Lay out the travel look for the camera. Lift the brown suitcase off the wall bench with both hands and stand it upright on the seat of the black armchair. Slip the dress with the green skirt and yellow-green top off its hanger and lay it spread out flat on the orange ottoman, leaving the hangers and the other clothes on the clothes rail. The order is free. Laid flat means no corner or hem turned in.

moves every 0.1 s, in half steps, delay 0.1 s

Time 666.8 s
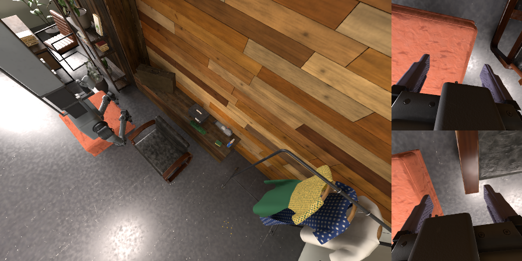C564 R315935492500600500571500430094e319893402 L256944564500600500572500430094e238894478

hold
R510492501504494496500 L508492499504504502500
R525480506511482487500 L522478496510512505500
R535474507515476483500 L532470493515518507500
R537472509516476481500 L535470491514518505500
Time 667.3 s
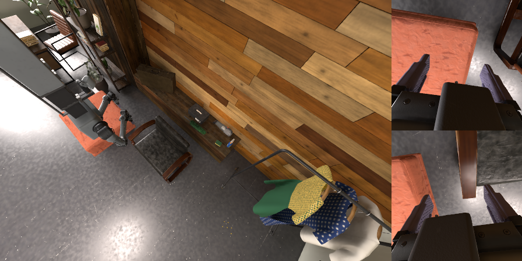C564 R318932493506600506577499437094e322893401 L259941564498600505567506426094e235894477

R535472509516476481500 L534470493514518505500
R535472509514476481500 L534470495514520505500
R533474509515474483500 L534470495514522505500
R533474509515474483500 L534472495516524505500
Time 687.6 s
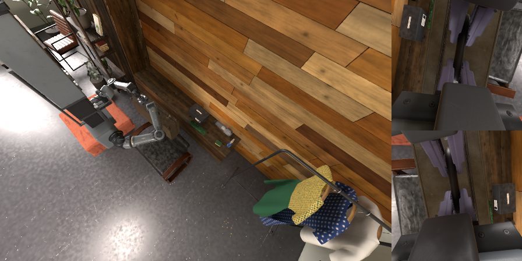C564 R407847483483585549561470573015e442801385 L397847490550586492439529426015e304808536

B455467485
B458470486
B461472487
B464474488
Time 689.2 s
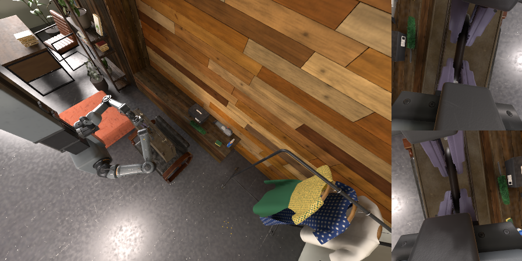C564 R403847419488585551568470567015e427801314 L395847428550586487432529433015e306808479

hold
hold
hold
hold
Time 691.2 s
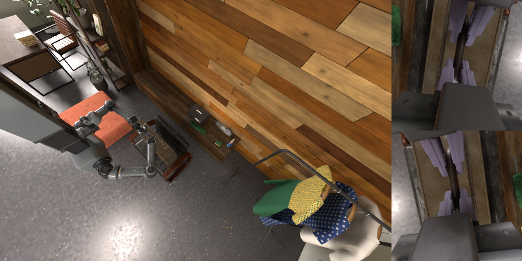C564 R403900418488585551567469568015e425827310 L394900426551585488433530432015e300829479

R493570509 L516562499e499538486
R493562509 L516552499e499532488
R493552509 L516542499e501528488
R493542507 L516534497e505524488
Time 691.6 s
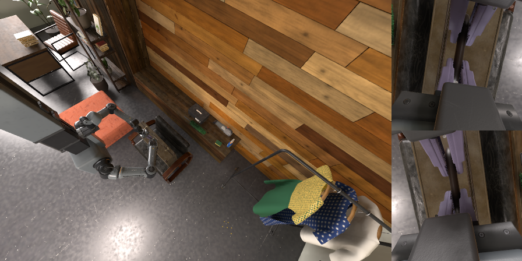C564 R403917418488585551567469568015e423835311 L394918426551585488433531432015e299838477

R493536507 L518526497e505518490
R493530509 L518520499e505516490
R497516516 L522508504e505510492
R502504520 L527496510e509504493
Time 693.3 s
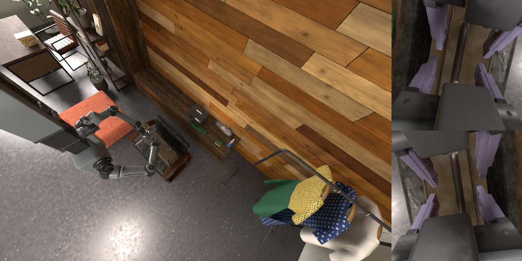C564 R404929422486584552566468568070e420842316 L400928428554584488434532432070e301844474

R502496500 L500496500
R500484500e500484500 L500484500e500484500
R500468500e500466502 L500468500e500468500
R502456502e500456500 L500454502e500458500
R500448500e502454498 L500448500e498454502
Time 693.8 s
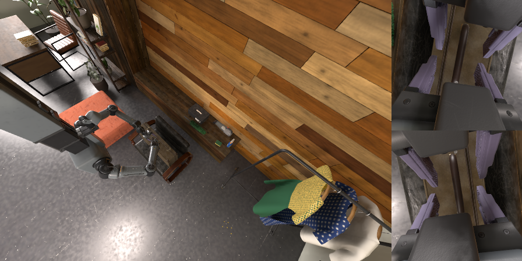C564 R405925422486584552566468568070e420838316 L400924428554583488434532432070e301840474

R500450500e502454498 L500450500e500454502
R500458500e500458500 L500458500e500460500
R500462500e500460500 L500462500e500460500
R498462500e500462500 L500462500e500460500
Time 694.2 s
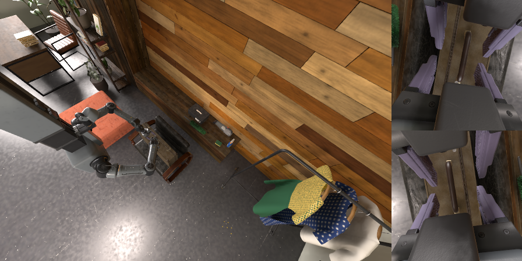C564 R405914422487584552566468568070e421828316 L400914429554584488434532432070e301830474

R500460500e500460500 L500458500e500460500
R500462500e500460500 L500460500e500460500
R500470500e498464502 L500472500e502466498
R500486500e498480502 L500486500e502480496
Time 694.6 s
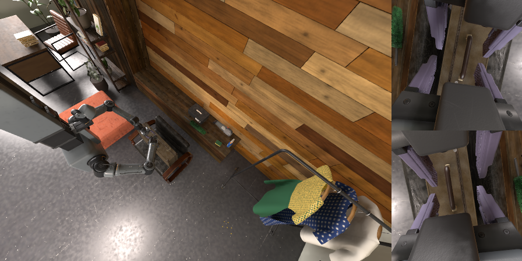C564 R405906422487584552566468568070e421820316 L399905429554584488434532432070e301821474

hold
hold
hold
hold
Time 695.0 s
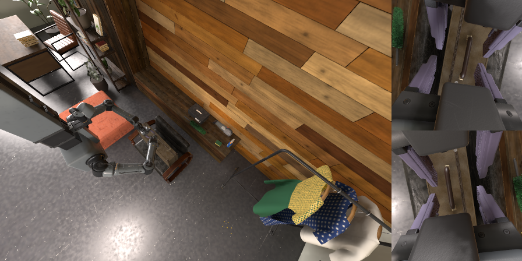C564 R404904422486584552566469568070e420817317 L399903428554584488434532432070e301819474

R513462485505504494500 L484464521505502494500
R523428468511506485500 L465430543513504489500
R529418463513508483500 L458420552517506487500
R527420466513508485500 L460422549515506487500
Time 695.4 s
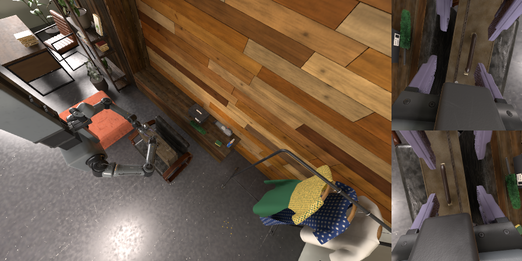C564 R407896419493583556566462565070e422814309 L396895433557582491435539434070e294815478

R527418464513506483500 L460420551515504487500e431450534
R529418463513506483500 L462418551515504487500
R529420465513506485500 L462420549515506487500
R527420466513506485500e497462436 L460420549515506487500
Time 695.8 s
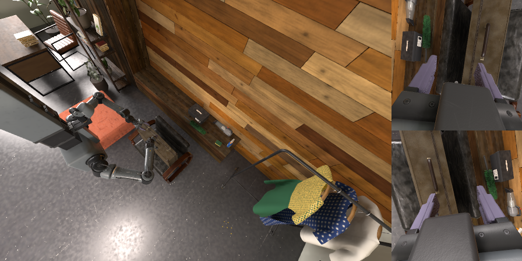C564 R414878410506577564563448557070e423806294 L387877445565576499438553442070e279805486

R527418466513508483500e493464438 L462420549515504485500
R527420468513508485500e489468443 L466420547517504485500
R528422478513508493500e490470451 L477420540517500487500
R531422489514510501500e491470467 L493418533519496486500
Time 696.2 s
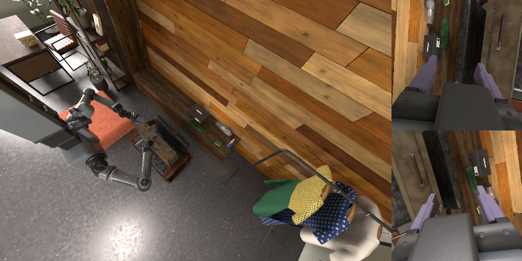C564 R420860403519569570559435548070e421799280 L378860456574568505442566452070e261796488

R533424505513512509500e497478486 L512416523521492486500
R532428517513514517500e502480500 L523418514523486488500
R532428525514516525500 L533416509525484488500
R534428527512516527500 L541414505525482486503
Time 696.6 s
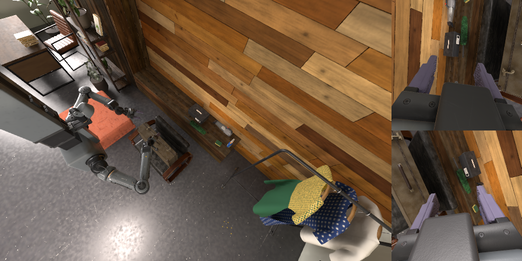C564 R426843403522562575567434535070e421793276 L379841461579558520452578460070e259791489

R533430529512514527500 L540414503525482486500
R531428532514514527500 L540414503525482486500e594462494
R531428532514516529500 L540414503525480486500e609458485
R531430530514516527500 L538418503525480486500e614460477
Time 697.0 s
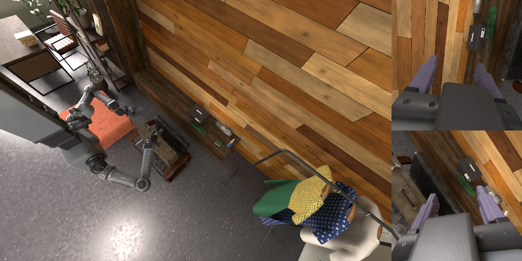C564 R434827410518558579583448520070e422790280 L388822462581544540466589471073e276785489

R526444524512512521500 L532432501521484488500e600458472
R519460516507508515500 L524450500515488493500e578440468
R515464515507508513500 L520458498512490495500e567394456
R517462517507508513500 L520456500514490495500e559354437
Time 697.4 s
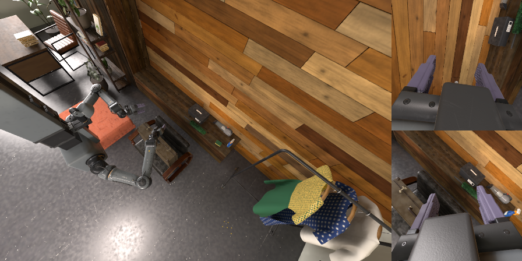C564 R440814415516555582592462508070e424787284 L395807462579529554477596482073e296774483

R520456518507510517500 L524446504515488493500e559336407
R522452520510512519500 L524440504517486491500e558350381
R526446524512512521500 L526430502519484488500e555374365
R530438526512514525500 L530422502521482488500e552400355
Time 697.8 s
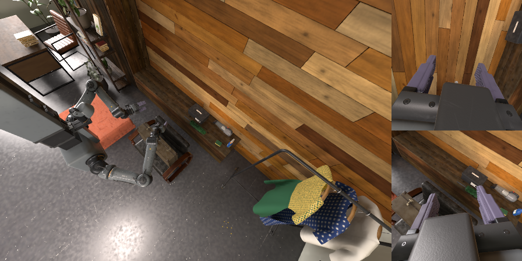C564 R444805419516551585596474498070e425785288 L400795462575517563484598492073e309741464

R535428529514516527500 L536412501523480488503e548424354
R533428529514514527500 L536412499525480488500e543452362
R526440526512512523500 L530428496521484488500e533476391
R515468513 L516464495e516492445
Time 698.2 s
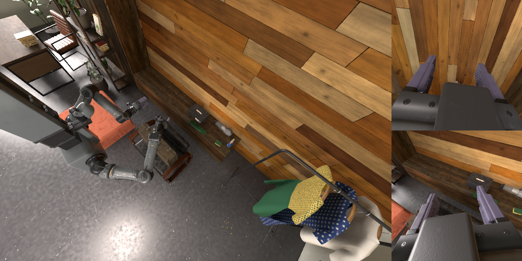C564 R451790425515545588599495486070e426782295 L407776463566497575494599509075e319724433

L504492498502498500500
R500502500500502500500
R500502500
hold
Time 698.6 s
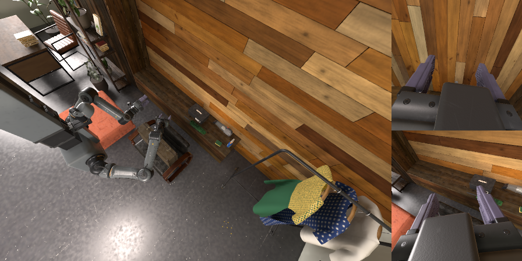C564 R453786427516544588598500483070e427781297 L409772462564492577497599514076e320722426

hold
hold
hold
L500502502
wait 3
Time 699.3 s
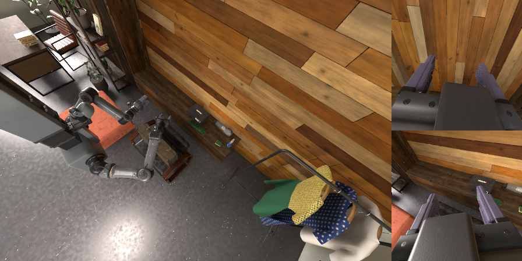C564 R453786427516544588598500482070e427781297 L409772462564492577496599513076e321723426

B502500499
B505499497
B510497495
B514495492
B518494489
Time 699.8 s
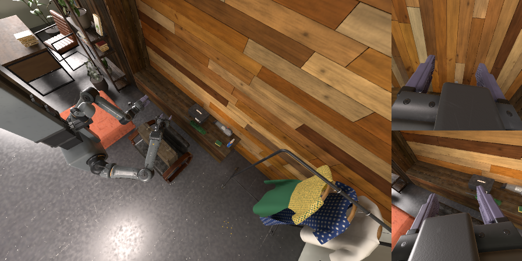C564 R455786426517544588598500482070e428781297 L412772462564492576496599513076e323723427

B522493487
B527492485
B531491482
B534490480
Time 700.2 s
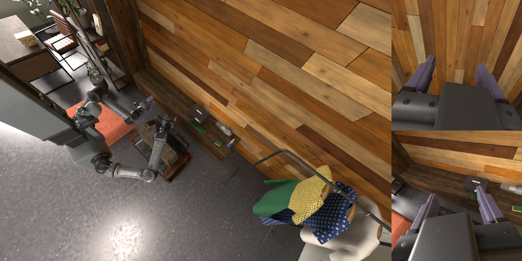C564 R468786424520544588597500478070e436781295 L426772461567492574497599514076e336723429

B538488478
B542487476
B545486474
B548484472
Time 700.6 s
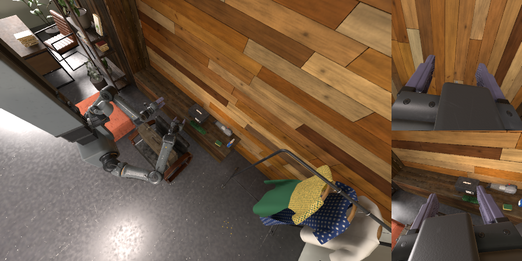C564 R489786418526544586596500471070e448781292 L450772458572492569498599514076e358723432

B550483470
B553483468
B556482467
B559481465
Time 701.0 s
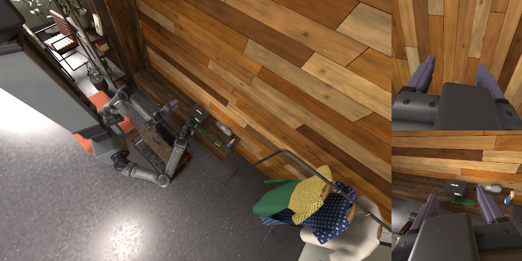C564 R517786408534544583593500462070e464781286 L481772451578492562499599514076e387723434

B562480464
B563479463
B564478462
B566478461
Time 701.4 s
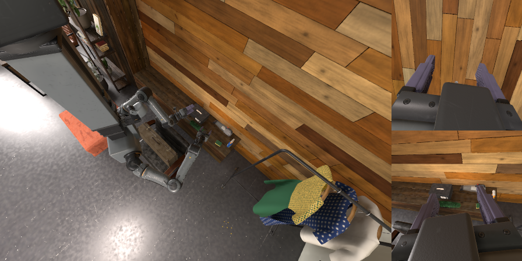C564 R549786392543544579588500452070e483781277 L519772440585492553501599514076e423723433

B568478460
B568478460
B569477460
B569477459
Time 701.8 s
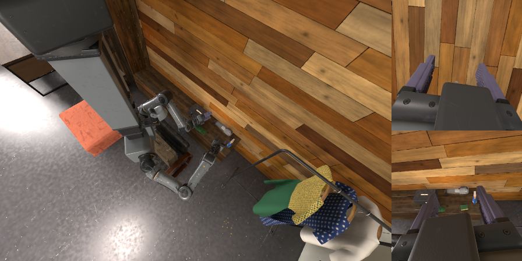C564 R582786371552544573581500442070e503781265 L558772422590492542503599514076e462723427

B569477459
B570477459
B569477460
B569477460
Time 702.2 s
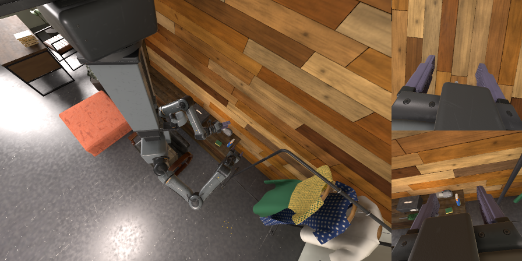C564 R614786345561544566573500432070e521781249 L596772398595492530504599513076e502723415

B568477460
B567478460
B565478461
B563479463
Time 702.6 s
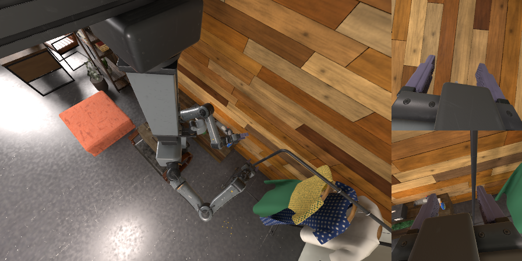C564 R641786315569544558564500423070e538781232 L631772370598492518506599513076e539723399

B562480464
B560481465
B557481466
B555482467
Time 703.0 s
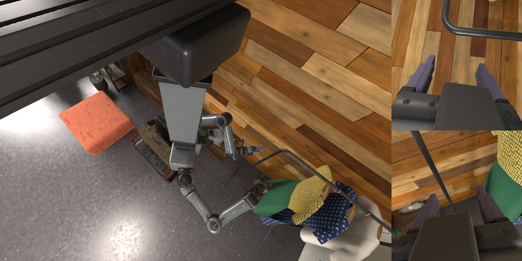C564 R663786286575544550555500417070e550781215 L658772342599492507507599512076e571723381

B552483469
B549484471
B547485473
B543487475
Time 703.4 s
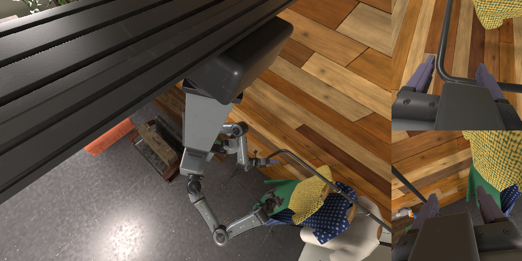C564 R678786259579544542547500412070e559781199 L679772315600492497508599511076e596723362

B539488477
B536489479
B532490482
B528491484
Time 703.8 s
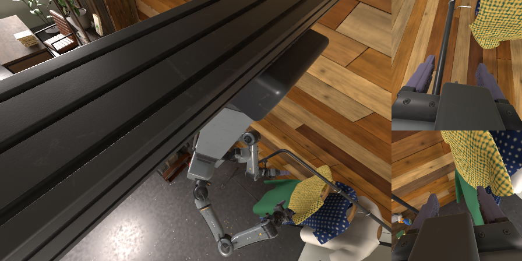C564 R688786237582544536540500408070e565781187 L693772293599492490509599510076e613723347

B524492486
B520494488
B516496491
B512497493
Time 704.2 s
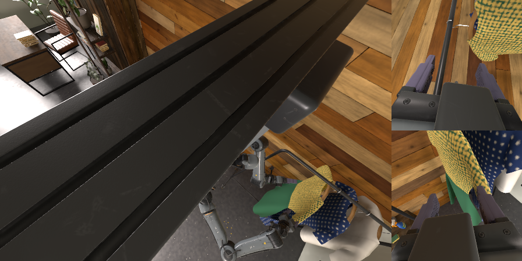C564 R693786224584544532536500407070e569781179 L701772280599492485510599510076e624723337

B507498496
hold
hold
hold
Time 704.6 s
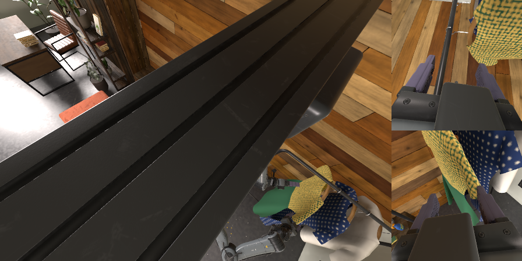C564 R695786220584544531535500406070e570781177 L704772275598492484510599510076e627723333

hold
hold
R543512505497496506497 L526484524498490500500e484488497
R583526507493490515496 L554466550496478500500e484486505
